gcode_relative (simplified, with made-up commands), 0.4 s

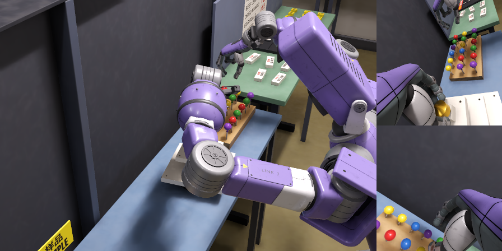R 559 -329 217, 0 0 -100, 100 0 0, 28, tips 15 25 124, 24 68 125, 6 68 125, -10 40 66. L 520 -5 217, 0 1 -100, -59 81 1, 28, tips 15 -25 124, 23 -67 125, 7 -68 125, -10 -43 56. Camera 50 1063 980, 36 -75 -55, -90 -44 2

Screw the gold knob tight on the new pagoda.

T1 G91 G1 X0.0 Y0.1 Z0.0 A0.0 B0.0 C0.0 S28.5
T2 G91 G1 X0.1 Y0.2 Z0.5 A-0.2 B-0.2 C42.9 S29.9
T2 M100 (index) 0.0 -1.8 0.0
T2 M100 (middle) -1.0 -1.5 -0.1
T2 M100 (ring) 0.0 1.1 8.0
